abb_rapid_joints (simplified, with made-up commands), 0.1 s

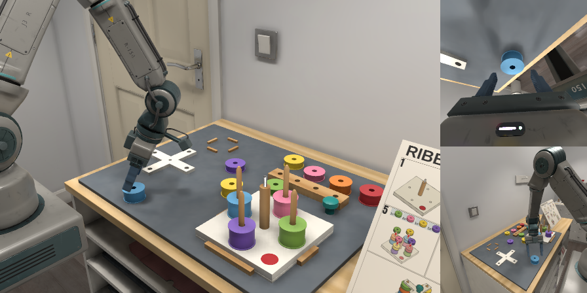R joints -15 33 -32 131 40 51 0, 361 -12 72, -27 32 -91, -76 -65 1, 74. Torso joints 574. Base. Camera -144 -839 597, 63 65 -43, 71 -71 -3
MoveAbsJ [-15.0,32.9,-32.1,131.2,40.2,50.8,-0.4], v10, fine, tool0;
g_MoveTo 73.8;
Set_torso [574.4];
Set_base [0.0,0.0,0.0];

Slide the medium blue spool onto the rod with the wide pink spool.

MoveAbsJ [-14.1,34.5,-31.1,130.9,41.4,49.8,-1.6], v80, fine, tool0;
